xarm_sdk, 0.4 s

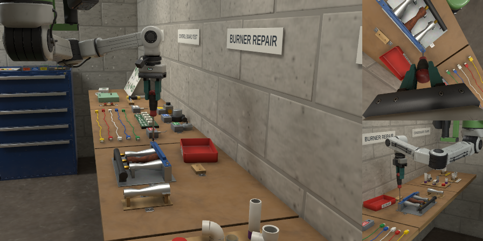R 722 238 241, 0 0 -100, -87 49 0, 31. Base. Camera 476 -1125 481, 25 94 -23, 97 -25 1
arm.set_servo_cartesian([721.6, 237.6, 240.8, -179.9, 0.3, -119.6])
arm.set_gripper_position(280)
base.move(0.0, 0.0, 0.0)

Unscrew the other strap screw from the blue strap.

arm.set_servo_cartesian([723.5, 239.0, 237.5, -179.6, -0.2, -63.4])
arm.set_gripper_position(2)
